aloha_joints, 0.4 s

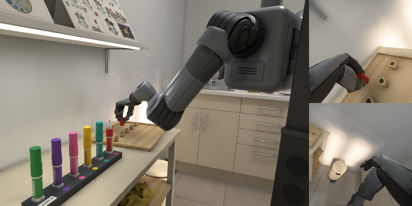R joints 48 146 -79 130 -48 22 159, 380 -424 282, 0 -1 -100, 100 -1 0, 96, tips 17 -13 122, 29 106 123, 6 107 125, -18 107 121. L joints 21 27 -41 92 -10 -63 61, 641 155 65, 22 9 -97, -96 -13 -23, 13, tips 17 -33 123, 25 -64 124, 6 -62 124, -13 -40 62. Torso joints 685. Base. Camera -230 814 358, 69 -70 -18, -71 -71 4
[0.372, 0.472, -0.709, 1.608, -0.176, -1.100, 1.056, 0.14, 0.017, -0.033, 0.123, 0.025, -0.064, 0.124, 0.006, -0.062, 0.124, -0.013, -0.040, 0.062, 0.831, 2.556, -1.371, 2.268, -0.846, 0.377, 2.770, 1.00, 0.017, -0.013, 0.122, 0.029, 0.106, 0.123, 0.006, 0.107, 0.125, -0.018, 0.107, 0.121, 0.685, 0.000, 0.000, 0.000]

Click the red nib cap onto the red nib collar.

[0.196, 0.736, -0.585, 1.989, 0.030, -1.093, 0.880, 0.01, 0.019, -0.054, 0.114, 0.024, -0.051, 0.120, 0.006, -0.050, 0.119, -0.013, -0.041, 0.058, 0.833, 2.558, -1.372, 2.268, -0.845, 0.378, 2.768, 1.00, 0.017, -0.013, 0.122, 0.029, 0.106, 0.124, 0.006, 0.107, 0.125, -0.018, 0.107, 0.121, 0.685, 0.000, 0.000, 0.000]
